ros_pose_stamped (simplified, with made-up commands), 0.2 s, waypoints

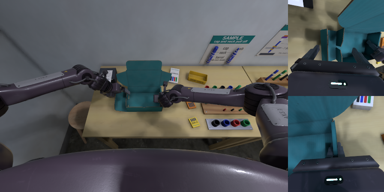R 542 -112 827, 55 0 -83, 0 -100 0, 9. L 527 153 895, 25 -36 -90, -5 -93 36, 110. Base. Head 0 58. Camera 122 1 1526, 53 0 -85, 0 -100 0
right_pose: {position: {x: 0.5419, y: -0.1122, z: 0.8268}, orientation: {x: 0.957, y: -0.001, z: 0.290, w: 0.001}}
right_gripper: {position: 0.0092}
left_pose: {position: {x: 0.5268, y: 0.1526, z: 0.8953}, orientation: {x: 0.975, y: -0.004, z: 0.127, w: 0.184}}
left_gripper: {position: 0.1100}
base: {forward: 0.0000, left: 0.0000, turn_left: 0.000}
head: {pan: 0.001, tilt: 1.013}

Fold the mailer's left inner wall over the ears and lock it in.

right_pose: {position: {x: 0.5417, y: -0.1122, z: 0.8182}, orientation: {x: 0.953, y: -0.004, z: 0.301, w: 0.002}}
right_gripper: {position: 0.0000}
left_pose: {position: {x: 0.5316, y: 0.1515, z: 0.8717}, orientation: {x: 0.973, y: 0.022, z: 0.128, w: 0.190}}
base: {forward: -0.0002, left: 0.0000, turn_left: 0.000}
